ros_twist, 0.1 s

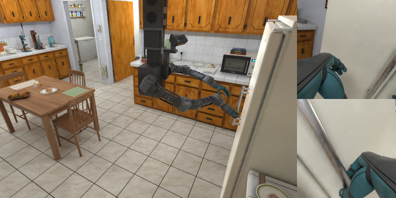R 743 67 1021, 73 38 -57, 46 -89 0, 12, tips 15 32 125, 21 56 126, 4 61 126, -13 61 122. L 619 266 1090, 47 -61 -64, -80 -60 -1, 89, tips 15 5 125, 21 -99 125, 4 -99 125, -12 -99 122. Base. Camera 571 -1420 1824, -36 81 -45, 91 41 0

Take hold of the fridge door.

right_twist: {linear: {x: 0.000, y: 0.000, z: 0.000}, angular: {x: 0.00, y: 0.00, z: 0.00}}
right_gripper: {position: 0.000}
right_thumb: {thumb_x: 0.000, thumb_y: -0.028, thumb_z: 0.002}
right_index: {index_x: 0.000, index_y: 0.012, index_z: 0.001}
right_middle: {middle_x: 0.000, middle_y: -0.045, middle_z: 0.002}
right_ring: {ring_x: -0.001, ring_y: -0.029, ring_z: 0.003}
left_twist: {linear: {x: 0.000, y: 0.000, z: 0.000}, angular: {x: 0.00, y: 0.00, z: 0.00}}
left_gripper: {position: 0.089}
left_thumb: {thumb_x: 0.000, thumb_y: 0.000, thumb_z: 0.000}
left_index: {index_x: 0.000, index_y: 0.000, index_z: 0.000}
left_middle: {middle_x: 0.000, middle_y: 0.000, middle_z: 0.000}
left_ring: {ring_x: 0.000, ring_y: 0.000, ring_z: 0.000}
cmd_vel: {linear: {x: 0.000, y: 0.000}, angular: {z: 0.00}}
